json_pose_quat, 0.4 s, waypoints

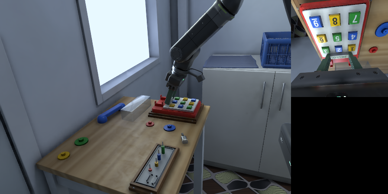R 586 -157 60, 35 -3 -94, 9 100 0, 53. Camera 372 647 430, 35 -85 -39, -94 -34 -8
{"arm": {"position": [0.586, -0.157, 0.060], "rotation": [0.180, 0.042, 0.983, -0.007], "gripper": 0.053}}

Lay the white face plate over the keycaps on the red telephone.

{"arm": {"position": [0.586, -0.156, 0.059], "rotation": [0.182, 0.042, 0.982, -0.006], "gripper": 0.068}}
